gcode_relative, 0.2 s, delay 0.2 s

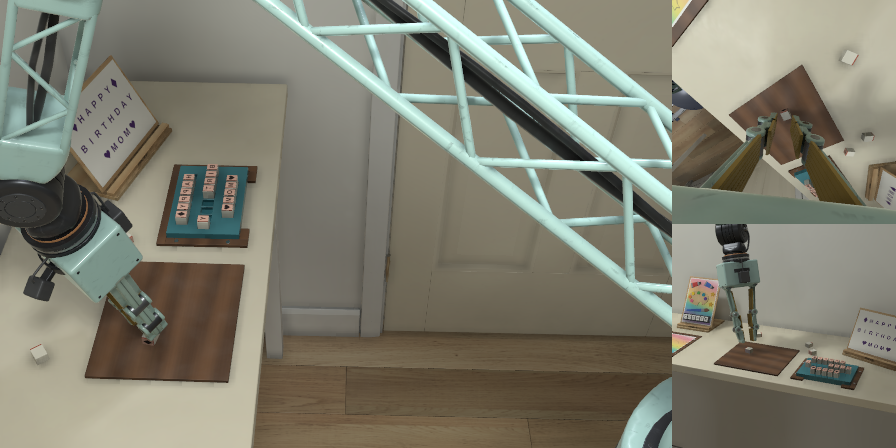R 679 -375 67, -20 -22 -95, 74 -67 0, 28. Base. Camera 406 424 1035, 1 -71 -70, -100 -2 1

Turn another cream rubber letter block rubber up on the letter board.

G91 G1 X-0.6 Y0.7 Z-0.2 A-1.5 B0.9 C7.3 S28.1
